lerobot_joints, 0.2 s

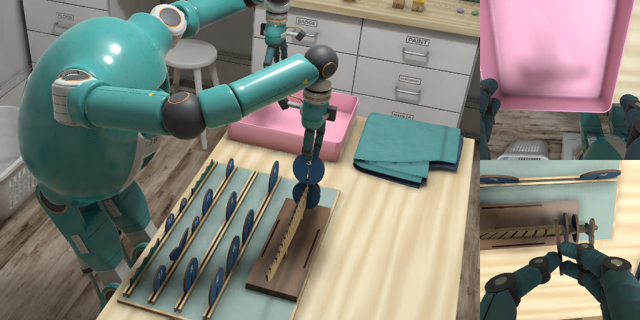R joints 115 46 -68 65 101 -102 -45, 585 -121 215, -1 7 -100, -1 100 7, 0, tips 0 -7 145, 12 7 147, -12 8 146. L joints 78 85 -28 124 -71 109 -28, 373 287 189, 1 0 -100, 0 -100 0, 126, tips 0 75 145, 12 -74 147, -12 -74 147. Torso joints 439. Base. Camera 830 -1384 1062, -25 78 -57, 94 33 4
{"right_j1.pos": 115.3, "right_j2.pos": 46.2, "right_j3.pos": -68.1, "right_j4.pos": 64.7, "right_j5.pos": 100.7, "right_j6.pos": -102.4, "right_j7.pos": -44.5, "right_grip.pos": 0, "right_thumb_x.pos": 0.0, "right_thumb_y.pos": -7.5, "right_thumb_z.pos": 144.9, "right_index_x.pos": 11.5, "right_index_y.pos": 7.1, "right_index_z.pos": 146.7, "right_middle_x.pos": -11.5, "right_middle_y.pos": 8.0, "right_middle_z.pos": 146.1, "left_j1.pos": 77.5, "left_j2.pos": 85.0, "left_j3.pos": -28.3, "left_j4.pos": 123.7, "left_j5.pos": -71.4, "left_j6.pos": 109.4, "left_j7.pos": -27.9, "left_grip.pos": 100, "left_thumb_x.pos": 0.0, "left_thumb_y.pos": 75.1, "left_thumb_z.pos": 145.4, "left_index_x.pos": 11.5, "left_index_y.pos": -74.0, "left_index_z.pos": 146.6, "left_middle_x.pos": -11.5, "left_middle_y.pos": -74.0, "left_middle_z.pos": 146.6, "t1.pos": 438.6, "forward.pos": 0.0, "left.pos": 0.0, "turn_left.pos": 0.0}

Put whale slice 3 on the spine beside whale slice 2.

{"right_j1.pos": 115.3, "right_j2.pos": 46.1, "right_j3.pos": -68.1, "right_j4.pos": 64.5, "right_j5.pos": 100.8, "right_j6.pos": -102.6, "right_j7.pos": -44.6, "right_grip.pos": 0, "right_thumb_x.pos": 0.0, "right_thumb_y.pos": 13.6, "right_thumb_z.pos": 132.8, "right_index_x.pos": 11.5, "right_index_y.pos": -11.4, "right_index_z.pos": 137.6, "right_middle_x.pos": -11.5, "right_middle_y.pos": -8.9, "right_middle_z.pos": 138.1, "left_j1.pos": 77.5, "left_j2.pos": 85.1, "left_j3.pos": -28.3, "left_j4.pos": 123.8, "left_j5.pos": -71.4, "left_j6.pos": 109.3, "left_j7.pos": -27.9, "left_grip.pos": 100, "left_thumb_x.pos": 0.0, "left_thumb_y.pos": 75.1, "left_thumb_z.pos": 145.4, "left_index_x.pos": 11.5, "left_index_y.pos": -74.0, "left_index_z.pos": 146.6, "left_middle_x.pos": -11.5, "left_middle_y.pos": -74.0, "left_middle_z.pos": 146.6, "t1.pos": 438.6, "forward.pos": -0.1, "left.pos": 0.0, "turn_left.pos": 0.0}
